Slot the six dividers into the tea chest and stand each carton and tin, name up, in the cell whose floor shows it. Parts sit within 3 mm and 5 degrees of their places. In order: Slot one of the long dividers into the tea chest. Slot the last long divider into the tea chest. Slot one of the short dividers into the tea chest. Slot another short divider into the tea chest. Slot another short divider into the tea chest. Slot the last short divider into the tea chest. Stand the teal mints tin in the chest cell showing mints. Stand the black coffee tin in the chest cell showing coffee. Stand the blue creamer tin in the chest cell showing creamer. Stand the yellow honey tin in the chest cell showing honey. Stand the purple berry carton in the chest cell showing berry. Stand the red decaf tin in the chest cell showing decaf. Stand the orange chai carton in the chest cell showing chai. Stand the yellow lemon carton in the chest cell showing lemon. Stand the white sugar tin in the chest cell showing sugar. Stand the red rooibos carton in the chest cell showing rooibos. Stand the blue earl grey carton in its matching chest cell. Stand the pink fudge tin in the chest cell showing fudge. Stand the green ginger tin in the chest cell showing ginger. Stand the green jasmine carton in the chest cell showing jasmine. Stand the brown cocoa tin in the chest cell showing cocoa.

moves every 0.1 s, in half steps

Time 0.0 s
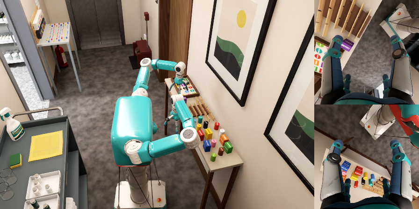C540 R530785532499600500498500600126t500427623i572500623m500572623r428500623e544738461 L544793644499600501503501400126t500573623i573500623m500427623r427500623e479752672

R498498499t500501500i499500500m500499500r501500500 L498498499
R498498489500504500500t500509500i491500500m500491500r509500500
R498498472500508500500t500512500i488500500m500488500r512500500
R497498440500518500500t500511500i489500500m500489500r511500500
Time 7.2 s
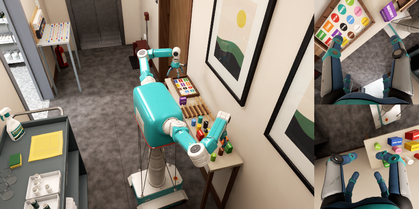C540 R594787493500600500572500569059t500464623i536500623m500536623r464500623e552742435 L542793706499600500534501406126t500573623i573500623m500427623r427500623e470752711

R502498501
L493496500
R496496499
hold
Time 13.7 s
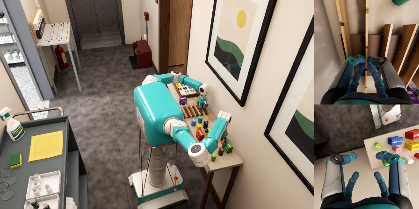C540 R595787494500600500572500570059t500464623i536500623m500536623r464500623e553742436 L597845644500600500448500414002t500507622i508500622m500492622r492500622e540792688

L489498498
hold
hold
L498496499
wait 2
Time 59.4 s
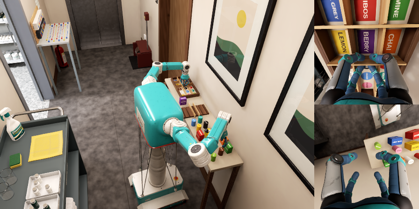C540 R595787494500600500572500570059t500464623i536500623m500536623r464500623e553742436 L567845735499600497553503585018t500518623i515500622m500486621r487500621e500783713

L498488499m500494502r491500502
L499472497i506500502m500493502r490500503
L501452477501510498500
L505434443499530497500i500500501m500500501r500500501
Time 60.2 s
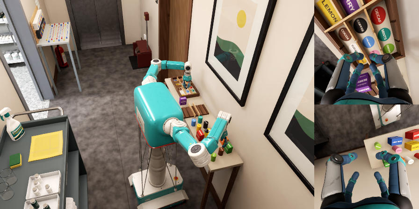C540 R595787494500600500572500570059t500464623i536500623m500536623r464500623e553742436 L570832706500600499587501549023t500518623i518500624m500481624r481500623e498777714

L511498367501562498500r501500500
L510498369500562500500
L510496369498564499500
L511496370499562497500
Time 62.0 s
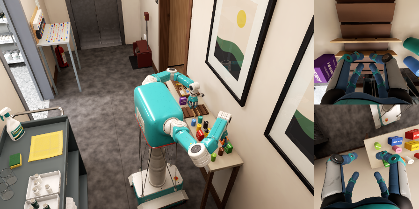C540 R595787494500600500572500570059t500464623i536500623m500536623r464500623e553742436 L576839641500600500585500447023t500518623i518500624m500482623r482500623e531790697

L498536499
L500530500t500495500i495500500m500505500r505500500
L500516500t500494500i494500500m500506500
Lt500494500i494500500m500506500r506500500
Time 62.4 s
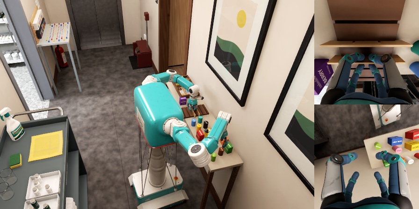C540 R595787494500600500572500570059t500464623i536500623m500536623r464500623e553742436 L576846641500600500585500447016t500514624i515500624m500485624r485500624e531794696

Lt500494499i493500499m500506499r506500499
Lt500494499i493500499m500506499r506500499
Lt500495500i494500500m500506500r506500500
Lt500495497i491500495m500509495r509500495
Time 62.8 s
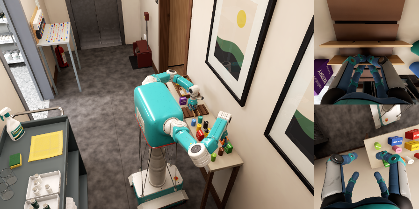C540 R595787494500600500572500570059t500464623i536500623m500536623r464500623e553742436 L576846641500600500585500447007t500509624i510500624m500489624r489500624e531794696

Lt500484489i476500482m500524483r524500483
Lt500475479i465500466m500535467r535500467
Lt500473477i464500463m500536465r536500465
Lt500475479i464500464m500535466r535500466
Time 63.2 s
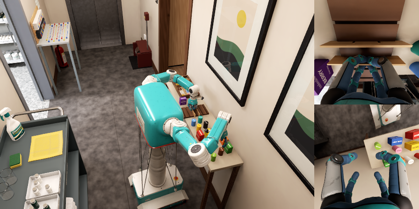C540 R595787494500600500572500570059t500464623i536500623m500536623r464500623e553742436 L576846641500600500585500447002t500507622i508500623m500492622r492500622e531794696

L498498499
hold
hold
L497482501
L498462503500502500500
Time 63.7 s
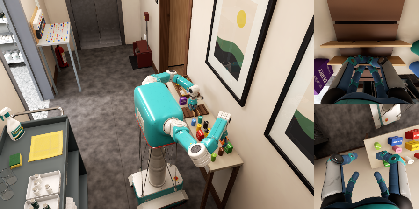C540 R595787494500600500572500570059t500464623i536500623m500536623r464500623e553742436 L576845641500600500585500447002t500507622i508500623m500492622r492500622e531793697

L498434521500514500500
L496418541500528500500
L495430572500546500500
L493454599500560500500
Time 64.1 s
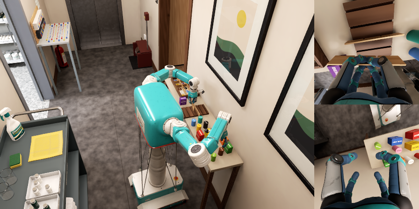C540 R595787494500600500572500570059t500464623i536500623m500536623r464500623e553742436 L575830650500600500572500431002t500507622i508500623m500492622r492500622e526783702

L493476614500564500500
L492492618500566500500
L492498618500566500500
L492498618500566500500
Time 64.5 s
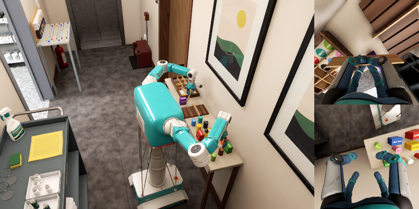C540 R595787494500600500572500570059t500464623i536500623m500536623r464500623e553742436 L574827676499600499531500405001t500506621i508500623m500492622r492500622e511777711

L491500620501566498500t500477481
L494498619501566498500
L494500619502568501500
L492504615502566501500
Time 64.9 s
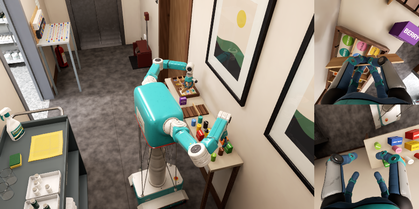C540 R595787494500600500572500570059t500464623i536500623m500536623r464500623e553742436 L572827702499600499482499402001t500506621i508500623m500492622r492500622e502774713

L492516604500560500500
L494524583500550500500
L496528548501530498500
L498524521
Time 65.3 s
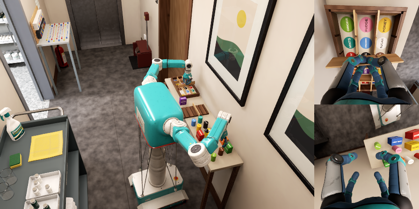C540 R595787494500600500572500570059t500464623i536500623m500536623r464500623e553742436 L571832720498600499449499414001t500506621i508500623m500492622r492500622e500775714

L498514506
L500502500
hold
hold
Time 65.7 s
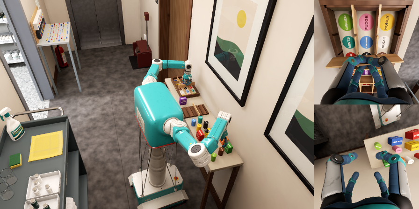C540 R595787494500600500572500570059t500464623i536500623m500536623r464500623e553742436 L571835721499600500449499414001t500506621i508500623m500492622r492500622e500776714

hold
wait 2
L498498499501500503500
L500496500501500506500
L500496500501502506500t500477483m500535465
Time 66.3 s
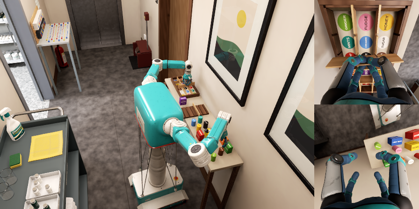C540 R595787494500600500572500570059t500464623i536500623m500536623r464500623e553742436 L571834721497600500449498414001t500506621i508500623m500492622r492500622e501776713

L500498500501502506500
L498500499503500507500
L497498501503500507500
L499496502501502506500
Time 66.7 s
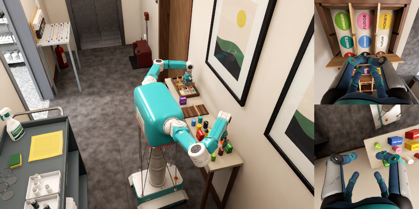C540 R595787494500600500572500570059t500464623i536500623m500536623r464500623e553742436 L571834721492600501448497414001t500507621i508500623m500492622r492500622e503776713

L500496500500502507500
L500498500502500508500
L500498500503500507500
L498498499
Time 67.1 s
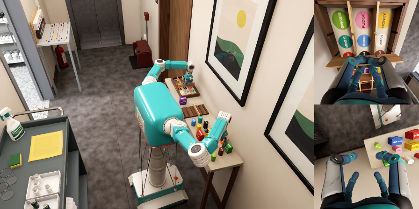C540 R595787494500600500572500570059t500464623i536500623m500536623r464500623e553742436 L571834721486599502448495415001t500507622i508500623m500492622r492500622e506777712

L498500499501500503500
L498504499
L500506500
L499508502
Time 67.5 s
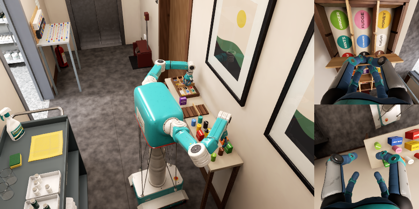C540 R595787494500600500572500570059t500464623i536500623m500536623r464500623e553742436 L571836721485599503448494415001t500507622i508500623m500492622r492500622e507777712

L497508501
L498506499t500478482i464499463r535499465
L498502496
L498500496500502500500
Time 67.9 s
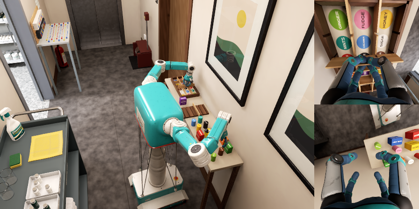C540 R595787494500600500572500570059t500464623i536500623m500536623r464500623e553742436 L571837721485599503448495415001t500507621i508500623m500492622r492500622e507778712

L498500496
L499500497500502500500
L499500497
L502502497
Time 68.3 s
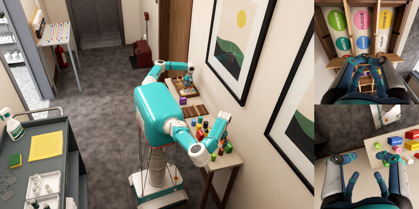C540 R595787494500600500572500570059t500464623i536500623m500536623r464500623e553742436 L570838721485599503447495415002t500507621i507500623m500491622r492500622e507778712

L501504498498498499500
L503504499
L502502501500502500500
L501500503500506500500
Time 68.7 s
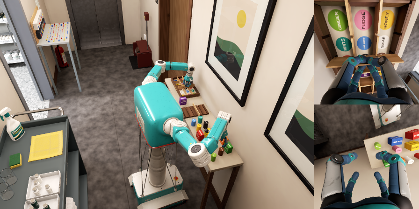C540 R595787494500600500572500570059t500464623i536500623m500536623r464500623e553742436 L571839721485599503447495415001t500507621i508500623m500492622r492500622e507779712

L498500503500506500500
L498500503500504500500t500478484i464499463m500536464r535499466
L498500503501504498500
L497502501501502498500
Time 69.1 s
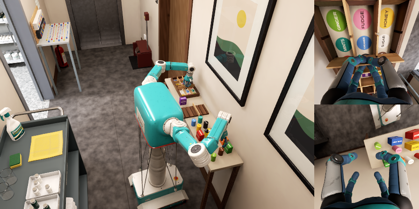C540 R595787494500600500572500570059t500464623i536500623m500536623r464500623e553742436 L571839722486599503445495417002t500507621i508500623m500492622r492500622e507779712

L496504499501496496500
L497508498501496496500
L497508498501496496500
L498506496501498496500
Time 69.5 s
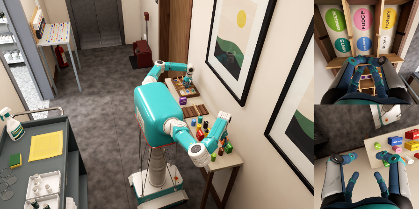C540 R595787494500600500572500570059t500464623i536500623m500536623r464500623e553742436 L571841721488599503447496415002t500507621i508500623m500492622r492500622e506780712

L498506499
L498508499
L498508499
L498508499i464499463r535499466
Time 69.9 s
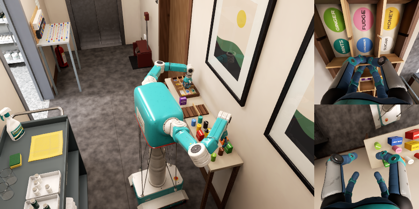C540 R595787494500600500572500570059t500464623i536500623m500536623r464500623e553742436 L570843721489599503447497415002t500507621i508500623m500492622r492500622e505780712

L498508499i464499463r535499466
L498506499i464499463r535499466
Li464499462r535499465
Li464499462r535499465
Li464499462m500536463r535499465
Lt500479484i464499462r535499465
Lt500488493i478499484m500522484r521499485
Lt500499500i499500500m500501500r501500500
Lt500501500i502500500m500499500r499500500
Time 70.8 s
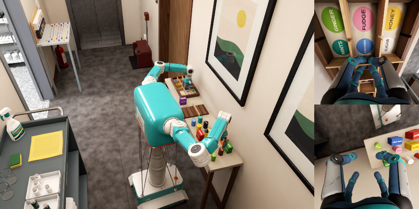C540 R595787494500600500572500570059t500464623i536500623m500536623r464500623e553742436 L570845721489599503447497415004t500508622i508500623m500490623r491500623e505781712

Lt500503500i503500500m500497500r498500500
Lt500503499i504500499m500497499r497500499
Lt500507500i508500500m500494500r494500500
Lt500508500i509500500m500493500r493500500
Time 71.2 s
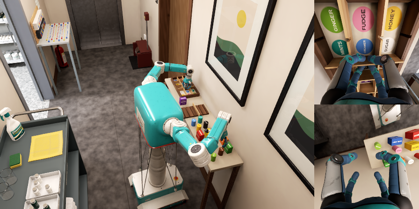C540 R595787494500600500572500570059t500464623i536500623m500536623r464500623e553742436 L570845721489599503447497415014t500514622i514500622m500486622r486500622e505781712

Lt500506501i506500500m500494500
Li504500501m500494501
Li504500502m500494502
L502490497m500494502r496500502
L503476492i504500502m500493502r496500502
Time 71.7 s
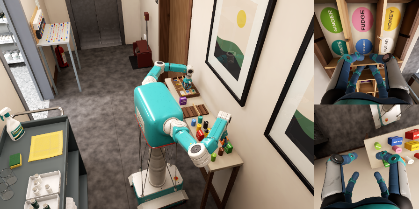C540 R595787494500600500572500570059t500464623i536500623m500536623r464500623e553742436 L570844721489599503447497415022t500518623i517500623m500483623r483500622e505781712

L508464471501484498500r498500501
L513458434503460495500i499500500m500501500r501500500
L517466400503442495500
L520480385503432495500m500505499
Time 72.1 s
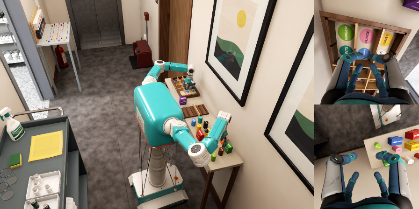C540 R595787494500600500572500570059t500464623i536500623m500536623r464500623e553742436 L573837708491600503470500404025t500518623i519500624m500479624r481500624e506779712

L521494381502430494500
L521498381502428494500
L521496381502428494500m500501500
L519496380501428496500
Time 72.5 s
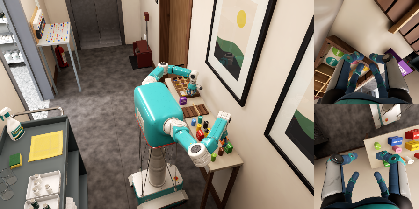C540 R595787494500600500572500570059t500464623i536500623m500536623r464500623e553742436 L578837682495600502523503403023t500518623i518500624m500482623r482500623e515783708

L521498381501428496500
L521498381499428494500
L519498387499432494500
L517498400498438496500
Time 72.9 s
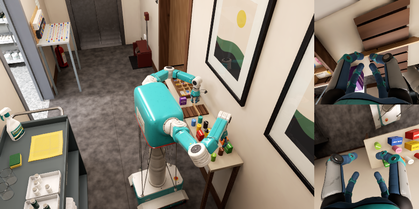C540 R595787494500600500572500570059t500464623i536500623m500536623r464500623e553742436 L583837656498600501569502427023t500518623i518500624m500482623r482500623e528788700

L513500421499452497500
L508502450498470499500
L504502473498484499500
hold
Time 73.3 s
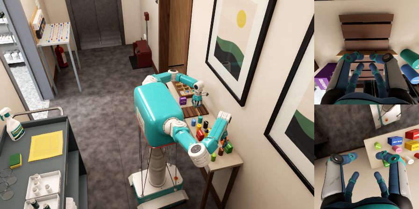C540 R595787494500600500572500570059t500464623i536500623m500536623r464500623e553742436 L586837643500600500585500447023t500518623i518500624m500482623r482500623e535791694

hold
hold
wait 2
L498516499
L498532499
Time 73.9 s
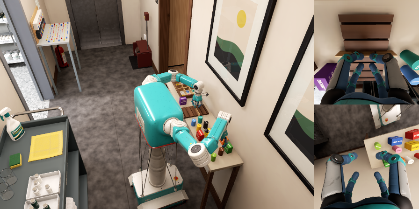C540 R595787494500600500572500570059t500464623i536500623m500536623r464500623e553742436 L586839643500600500585500448023t500518623i518500624m500482623r482500623e535792694

L500534500
L500526500t500497501i495500500m500505500r505500500
L497516501t500496501i494500500
Lt500495500i494500500m500506500r506500500
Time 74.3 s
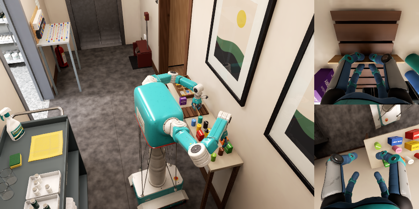C540 R595787494500600500572500570059t500464623i536500623m500536623r464500623e553742436 L586845643500600500585500447018t500516624i515500624m500485624r485500624e534795693

Lt500494499i493500499m500506499r506500499
L500496500t500494499i493500499m500506499r506500499
Lt500495500i494500500m500506500r506500500
Lt500499500i497500499m500502499r502500499
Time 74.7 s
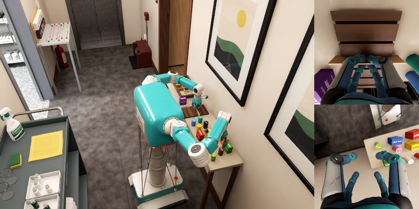C540 R595787494500600500572500570059t500464623i536500623m500536623r464500623e553742436 L586845643500600500585500447007t500510623i510500624m500489624r489500624e534795693

Lt500489493i481500488m500517489r518500489
Lt500479484i468500472m500531474r531500474
Lt500474478i462500461m500536464r537500463
Li464500463m500535466r535500465
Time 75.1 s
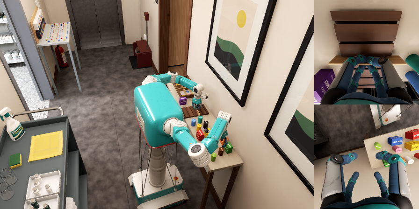C540 R595787494500600500572500570059t500464623i536500623m500536623r464500623e553742436 L586845643500600500585500447002t500508621i508500623m500492622r492500622e534795693

Lt500477481
hold
hold
L497480501
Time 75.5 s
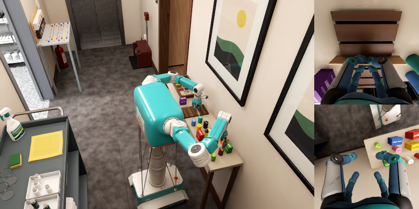C540 R595787494500600500572500570059t500464623i536500623m500536623r464500623e553742436 L586845643500600500585500447002t500507621i508500623m500492622r492500622e534795693

L498458503500502500500
L495434521500518500500
L491418542500538500500
L486430573500556500500
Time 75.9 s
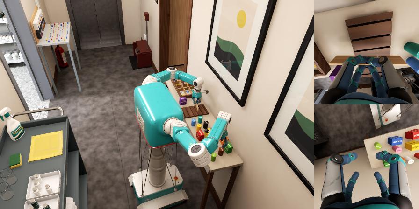C540 R595787494500600500572500570059t500464623i536500623m500536623r464500623e553742436 L584831650500600500573500432002t500507621i508500623m500492622r492500622e532788697

L482456597500570500500
L480480607500576500500
L479492612500578500500
L481498613502578501500
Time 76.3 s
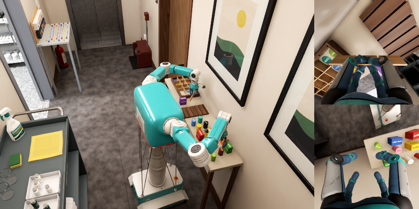C540 R595787494500600500572500570059t500464623i536500623m500536623r464500623e553742436 L580827674499600499525500403002t500507621i508500623m500492622r492500622e519780707

L481500613502578501500
L480500615500578500500
L479502612500576500500
L482512597500570500500
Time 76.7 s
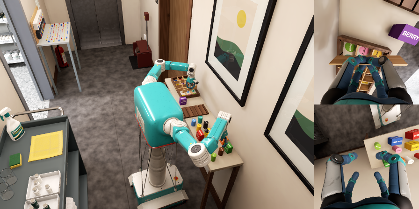C540 R595787494500600500572500570059t500464623i536500623m500536623r464500623e553742436 L576828699498600500469499405002t500507621i508500623m500492622r492500622e507777712

L485524579500558500500
L491528549501534498500t500478483i464499463r535499466
L494526523501514498500
L498514506
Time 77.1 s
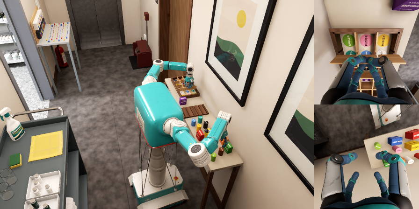C540 R595787494500600500572500570059t500464623i536500623m500536623r464500623e553742436 L574834708498600500449499414002t500507621i508500623m500492622r492500622e503778713

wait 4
Lt500479484i464499463m500536465r535499466
Li464499463r535499466
Li464499463r535499466
Li464499463r535499466
Li464499463r535498466
Li464499463r535498466
L501498498502500501500i464498463r535498466
